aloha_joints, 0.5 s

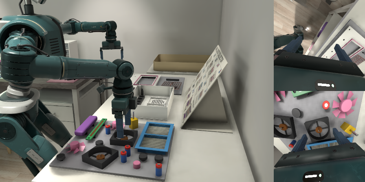R joints 81 80 -91 105 -94 80 -134, 397 -422 56, 0 0 -100, 34 94 0, 87. L joints 88 77 -86 115 -89 92 -54, 389 356 133, 0 -1 -100, 100 -3 0, 110. Torso joints 354. Base. Camera 345 -1228 462, 12 94 -32, 99 -13 -2
[1.537, 1.342, -1.493, 2.007, -1.555, 1.608, -0.935, 1.00, 1.409, 1.400, -1.597, 1.838, -1.648, 1.395, -2.345, 0.79, 0.354, 0.000, 0.000, 0.000]

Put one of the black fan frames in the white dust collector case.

[1.537, 1.342, -1.493, 2.007, -1.555, 1.608, -0.935, 1.00, 1.355, 1.388, -1.621, 1.818, -1.676, 1.322, -2.346, 0.79, 0.354, 0.000, 0.000, 0.000]
